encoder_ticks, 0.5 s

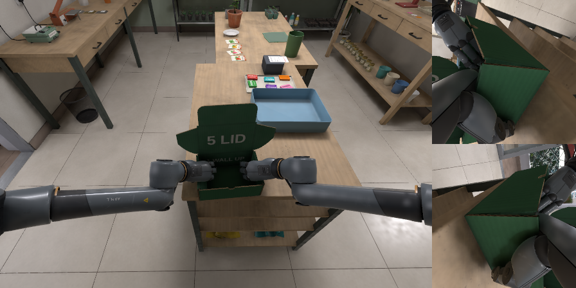R joints 44 66 -87 105 14 -6 -8, 549 -139 805, 65 1 -76, -9 99 -7, 23, tips 17 27 124, 25 66 124, 6 67 125, -14 67 121. L joints 43 54 -84 107 9 -27 7, 534 59 806, 57 11 -81, -11 99 6, 24, tips 17 -32 122, 26 -74 125, 6 -71 124, -14 -68 121. Torso joints 685. Base. Head 0 49. Camera 126 1 1437, 66 0 -75, 0 -100 0
2548,2798,1061,3239,2207,1983,1955,23,17,27,124,25,66,124,6,67,125,-14,67,121,2539,2664,1095,3271,2149,1738,2131,24,17,-32,122,26,-74,125,6,-71,124,-14,-68,121,685,0,0,2048,2048,2602

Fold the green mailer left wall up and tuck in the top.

2504,2786,1098,3219,2181,1996,1941,23,16,27,124,25,66,124,6,67,125,-14,67,121,2542,2665,1093,3268,2154,1739,2128,2,19,-51,115,25,-55,121,6,-66,122,-14,-65,121,684,0,0,2048,2049,2602
